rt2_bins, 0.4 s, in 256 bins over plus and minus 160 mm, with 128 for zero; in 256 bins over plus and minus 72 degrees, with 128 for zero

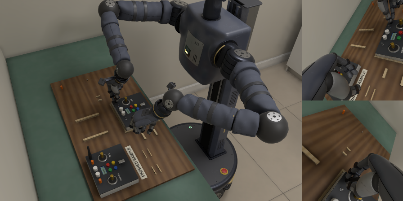R 466 -71 70, -2 15 -99, 18 -97 -16, 4, tips 15 36 124, 24 55 126, 6 57 125, -10 43 56, -22 42 51. L 456 214 138, 0 0 -100, -80 59 0, 23, tips 15 -28 125, 23 -66 126, 7 -66 125, -10 -40 66, -22 -39 60. Base. Camera 764 894 1018, -32 -64 -69, -90 44 1

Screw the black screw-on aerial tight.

0 128 128 128 128 128 128 233 126 119 130 130 134 129 128 134 129 128 128 128 128 128 128 128 128 128 128 128 128 195 128 128 128 128 128 128 128 128 128 128 128 128 128 128 128 128 128 128
